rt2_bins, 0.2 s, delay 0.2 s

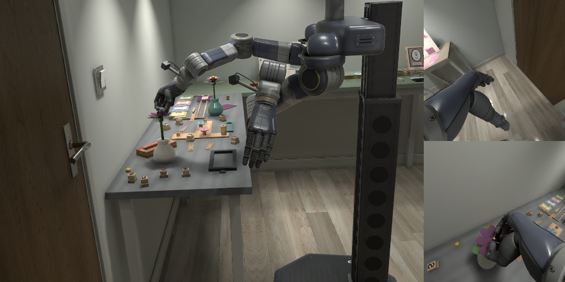R 662 -13 201, 34 30 -89, 70 -71 3, 11, tips 18 28 107, 17 65 108, 6 43 72, -10 39 63, -21 39 58. L 283 385 188, 29 -2 -96, 9 -99 5, 96, tips 15 12 123, 21 -106 124, 4 -106 125, -13 -107 122, -28 -104 102. Base. Camera 152 1458 589, 20 -93 -32, -98 -19 -6

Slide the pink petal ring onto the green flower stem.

0 115 98 126 130 127 120 227 128 128 128 128 128 128 128 128 128 128 128 129 128 128 128 128 128 128 128 128 128 0 128 128 128 128 128 128 128 128 128 128 128 128 128 128 128 128 128 128
